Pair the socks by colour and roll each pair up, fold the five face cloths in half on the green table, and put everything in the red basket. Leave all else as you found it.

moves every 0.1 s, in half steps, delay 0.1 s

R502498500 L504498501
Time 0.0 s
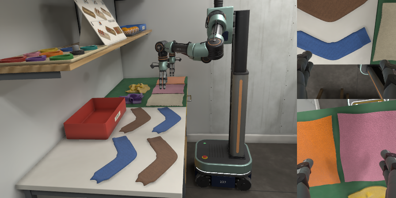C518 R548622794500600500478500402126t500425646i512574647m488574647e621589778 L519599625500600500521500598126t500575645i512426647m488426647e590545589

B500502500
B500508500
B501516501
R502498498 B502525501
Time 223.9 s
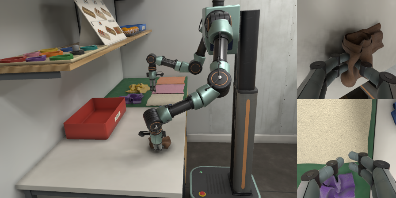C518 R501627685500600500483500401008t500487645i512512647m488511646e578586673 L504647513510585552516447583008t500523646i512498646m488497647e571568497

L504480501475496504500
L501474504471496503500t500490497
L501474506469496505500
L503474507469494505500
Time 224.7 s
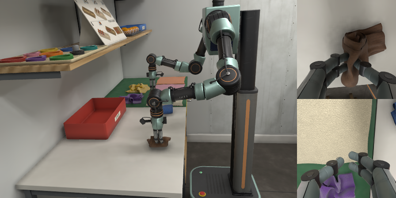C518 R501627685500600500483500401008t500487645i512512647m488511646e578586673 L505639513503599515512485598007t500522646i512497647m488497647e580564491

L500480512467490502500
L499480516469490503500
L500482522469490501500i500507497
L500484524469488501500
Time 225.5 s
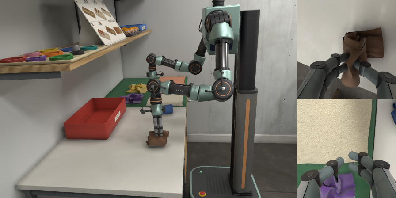C518 R501627685500600500483500401008t500487645i512512647m488511646e578586673 L504633519501596474498526596007t500521645i512497647m488497647e580583517

L500502536468488496500
L500506536470488497500
L498508536470490497500
L498508534472490497500
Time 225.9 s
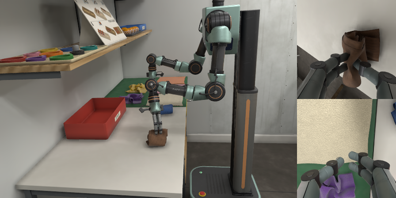C518 R501627685500600500483500401008t500487645i512512647m488511646e578586673 L504634525507588453491547588006t500521645i512497647m488497647e577589541

L498510534478492498500
L499516530486494500500
L499520526492496501500
L498524522494496501500
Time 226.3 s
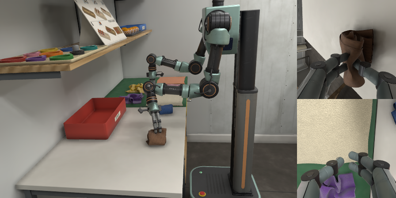C518 R501627685500600500483500401008t500487645i512512647m488511646e578586673 L503636533512578439486562577006t500520645i512498647m488497647e574589556

L498524520
L501522516498498500500
L502516511498498500500
L501508506
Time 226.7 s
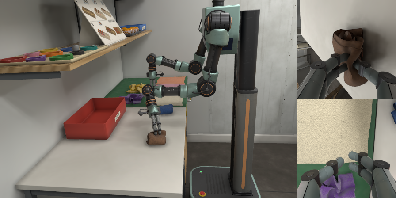C518 R501627685500600500483500401008t500487645i512512647m488511646e578586673 L502641538514576437484565574006t500520645i512498647m488497647e572589561

L502504502
L502502500
hold
hold
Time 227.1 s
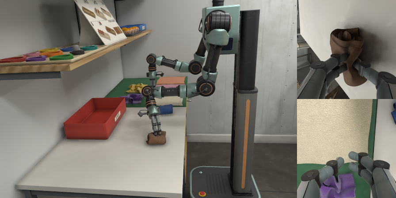C518 R502627685500600500483500401008t500487645i512512647m488511646e578586673 L502643539514576436484566574006t500520645i512498647m488497647e572589562

L502498500502500500500
L502496500504498501500t500494498i500501498m500502498
L502494498504498501500t500499500i500490500m500491500
L502494498504500501500t500502500i500482500m500483500
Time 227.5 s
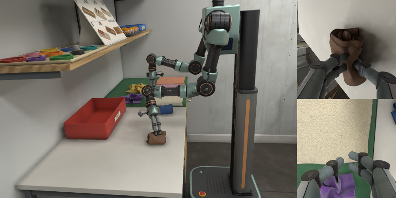C518 R502627685500600500483500401008t500487645i512512647m488511646e578586673 L502642539514577437483564575007t500520645i512496647m488496647e572589561

L502496498t500503501i500482500m500483500
Lt500504501i500485500m500487500
Lt500502500i500493500m500494500
Li500499500m500498500
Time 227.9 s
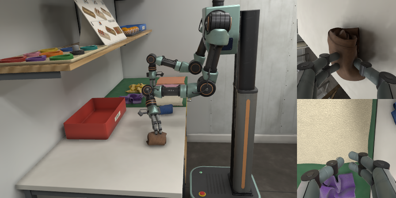C518 R502627685500600500483500401008t500487645i512512647m488511646e578586673 L502642539514578439484563576028t500523646i512478646m488479647e572589561

hold
hold
L500498500
L500498498
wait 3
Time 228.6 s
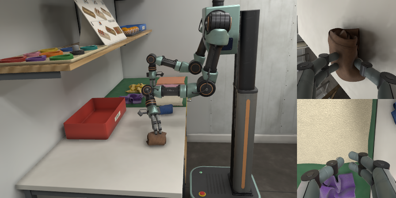C518 R501627685500600500483500401008t500487645i512512647m488511646e578586673 L502642539514578438484563576028t500523645i512478646m488478647e572589561

L501498504508498503500
L498498510515498505500
L497498516523500506500
L496496522529500507500
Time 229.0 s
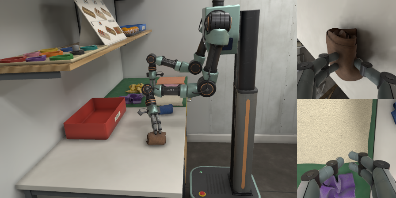C518 R501627685500600500483500401008t500487645i512512647m488511646e578586673 L502642540513582444482557580028t500523645i512478646m488478647e572589560

L497492528533500508500
L494488532533500506500
L495484526533500506500
L497476518533500508500
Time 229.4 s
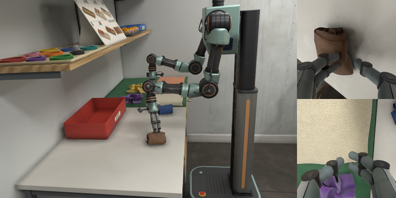C518 R502627685500600500483500401008t500487645i512512647m488511646e578586673 L500641547508593465479536591028t500523645i512478646m488478647e574590555

L501468506533500508500
L502460498531500508500
L501456494532504506500
L501460496528508505500
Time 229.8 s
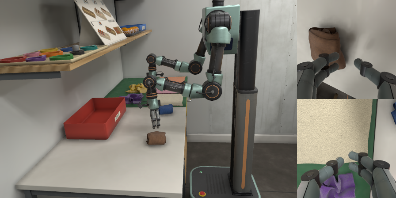C518 R501627685500600500483500401008t500487645i512512647m488511646e578586673 L500635549503599484478516596028t500523645i512478646m488478647e575590544

L500470500520518502500
L495478507512528500500
L487482514508532499500
L483482517508532499500
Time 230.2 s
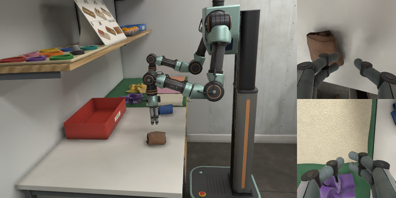C518 R502627685500600500483500401008t500487645i512512647m488511646e578586673 L499628549501600500494500600028t500523645i512478646m488478647e574588533

L480484519508532499500
L478486518508532501500
L485492518506524501500
L490494510504514501500
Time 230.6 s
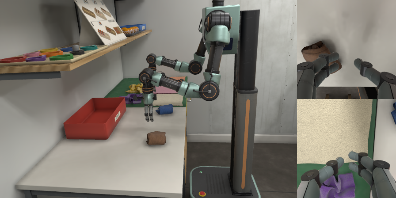C518 R501627685500600500483500401008t500487645i512512647m488511646e578586673 L495625553501600505515495599028t500523645i512478646m488478647e569587534

L497496506502508500500
hold
hold
hold
B499497500
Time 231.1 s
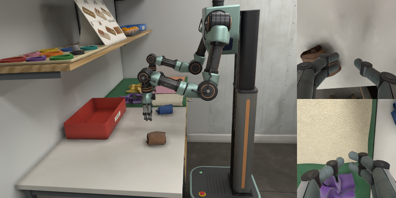C518 R501627685500600500483500401008t500487645i512512647m488511646e578586673 L493625554502600507522493597028t500523645i512478646m488478647e568587535

B498490500
B496479500
B493468500
B491457500
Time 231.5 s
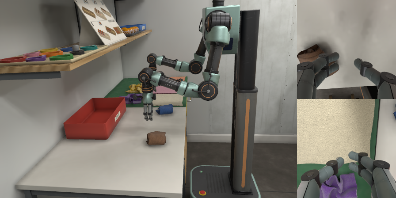C518 R503627688500600501483501401008t500487645i512512647m488511646e580586677 L494625557502600507521493597028t500523645i512478646m488478647e569587539

B489448500
L503496505 B488441500
B487437500
B486433501
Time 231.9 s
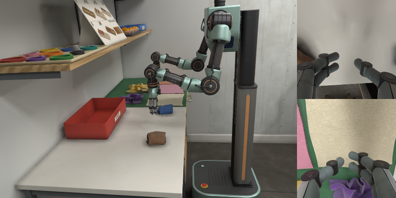C518 R511627709500600500483500401008t500487645i512512647m488511646e587586697 L502625578502600507522493597028t500523645i512478646m488478647e577587559

B486434501
B486436500
B487439500
B488443500
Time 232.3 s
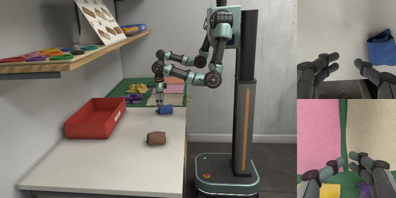C518 R519627733500600500483500401008t500487645i512512647m488511646e597586723 L511625602502600507521493597028t500523645i512478646m488478647e587587585

B490451500
B492461500
B494470500
B496481500
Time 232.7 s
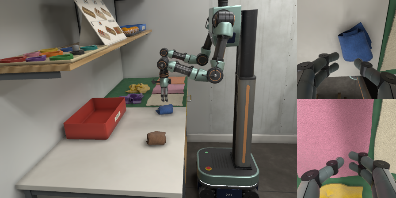C518 R529627757500600500483500401008t500487645i512512647m488511646e605586744 L520625626502600506521494597028t500523645i512478646m488478647e595587606

B498492500
hold
hold
hold
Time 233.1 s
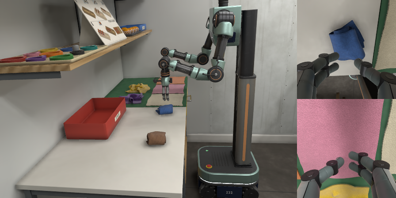C518 R530627761500600500483500401008t500487645i512512647m488511646e607586748 L522625630502600506521493597028t500523645i512478646m488478647e597587611

hold
hold
hold
hold
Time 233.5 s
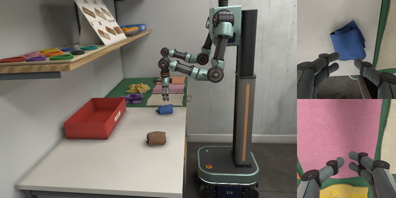C518 R530627760500600500483500401008t500487645i512512647m488511646e607586748 L522625630502600507521493597028t500523645i512478646m488478647e597587611

hold
R499498496500504500500t500496500i500504499m500504500 L499498506500504500500t500496500i500504500m500504500
R495498491498508500500t500495500m500505500 L493498515502508502500m500505500
R489500480496516497500t500496500i500504500 L487500528501514504500t500496500i500505500m500505500
